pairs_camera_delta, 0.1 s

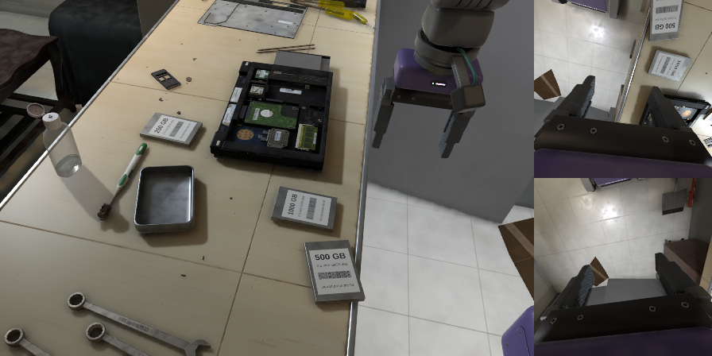R 558 -135 591, -5 70 71, -98 -19 11, 94. L 198 -52 605, -5 70 71, -98 -15 8, 82. Camera 553, 5 -70 -71

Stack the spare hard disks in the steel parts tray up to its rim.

R: position x=+0 y=+0 z=+0 | L: position x=-17 y=+11 z=+12 rotation rx=+1.7 ry=-7.7 rz=-7.8
